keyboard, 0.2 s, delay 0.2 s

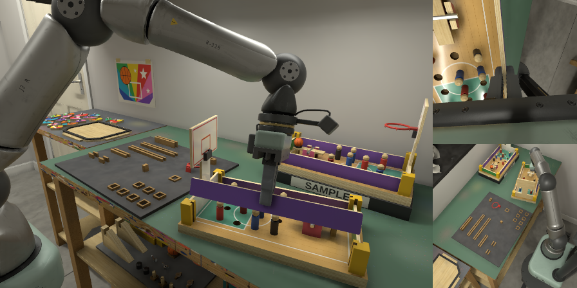R 94 253 426, -12 96 -27, -38 -29 -88, 5. Base. Camera 1221, 0 33 94, 100 -1 0

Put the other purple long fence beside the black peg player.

> f9 w1 x5
